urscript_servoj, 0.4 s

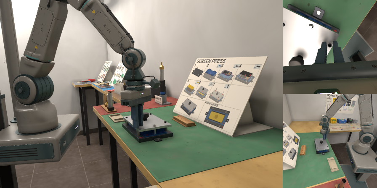R joints 18 19 2 124 -1 37 -154, 446 -112 58, 0 0 -100, -66 -75 0, 13. Torso joints 445. Base. Camera 430 -882 283, 4 99 -16, 100 -5 -6
servoj([0.3173, 0.3393, 0.0400, 2.1589, -0.0221, 0.6451, -2.6845])
rq_move(225)
set_torso([0.445])
set_base([0.000, 0.000, 0.0000])

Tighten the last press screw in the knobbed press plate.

servoj([0.1858, 0.3411, -0.1122, 2.1593, 0.0643, 0.6455, -2.0323])
rq_move(255)
set_base([0.000, 0.000, 0.0001])
